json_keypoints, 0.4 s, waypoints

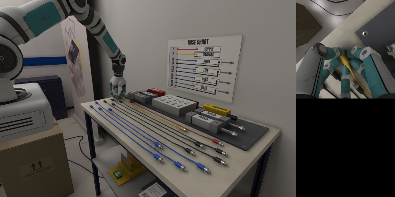R 598 380 19, 1 20 -98, -6 -98 -20, 22, tips 0 -22 146, 16 -5 147, 10 14 147, -10 14 147, -18 -6 147. Base. Camera 130 -552 324, 59 75 -30, 79 -62 -1
{"arm": {"points": [597.3, 355.4, 136.2, 599.8, 400.1, 22.9, 597.1, 359.0, 14.4], "thumb": [0.0, -22.0, 146.1], "index": [16.5, -5.0, 146.9], "middle": [10.5, 14.4, 146.8], "ring": [-10.2, 13.9, 146.9], "little": [-17.6, -5.8, 146.6]}, "base": [0.0, 0.0, 0.000]}

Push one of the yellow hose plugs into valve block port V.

{"arm": {"points": [596.9, 357.8, 135.4, 599.1, 399.3, 21.4, 596.8, 364.1, 14.2], "thumb": [0.0, -22.5, 146.9], "index": [10.4, -3.4, 146.7], "middle": [6.4, 9.1, 147.0], "ring": [-8.6, 12.0, 147.0], "little": [-9.9, -2.7, 146.8]}, "base": [-0.2, 0.3, 0.000]}
